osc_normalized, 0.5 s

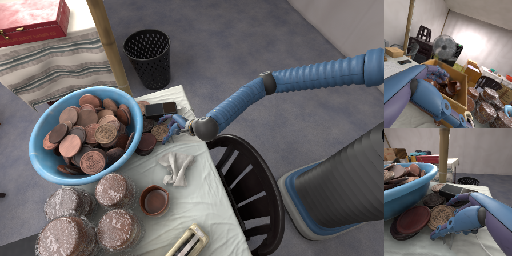R 908 -441 16, 70 -4 -71, -6 -100 -1, 45, tips 19 8 147, 23 105 143, 6 31 68, -9 28 62. L 797 183 339, 65 -65 -38, -72 -69 -5, 116, tips 15 27 139, 23 -111 142, 6 -111 142, -11 -111 137. Camera 891 -9 785, -12 -48 -87, -95 32 -4

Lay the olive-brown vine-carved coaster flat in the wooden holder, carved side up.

[-0.117, -0.022, 0.084, 0.009, -0.016, 0.013, 0.48, 0.000, 0.000, 0.000, 0.000, 0.000, 0.000, 0.000, 0.000, 0.000, 0.000, 0.000, 0.000, 0.000, 0.000, 0.000, 0.000, 0.000, 0.000, -1.00, 0.000, 0.000, 0.000, 0.000, 0.000, 0.000, 0.000, 0.000, 0.000, 0.000, 0.000, 0.000]
